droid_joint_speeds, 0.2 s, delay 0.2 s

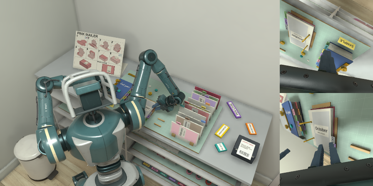R joints 140 29 93 131 -115 -86 80, 165 -434 91, 56 41 -73, -52 -51 -68, 16. L joints 118 -10 -100 91 -71 52 -130, 332 -222 147, 9 -41 -91, 76 62 -20, 0. Torso joints 266. Base. Camera -722 157 1233, 64 -34 -69, -47 -88 1

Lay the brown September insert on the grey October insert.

[0.02, -0.25, -0.30, -0.14, -0.42, -0.05, -0.38, 0.85, 0.00, 0.00, 0.00, 0.00, 0.00, 0.00, 0.00, 1.00, 0.000, 0.000, 0.000, 0.00]
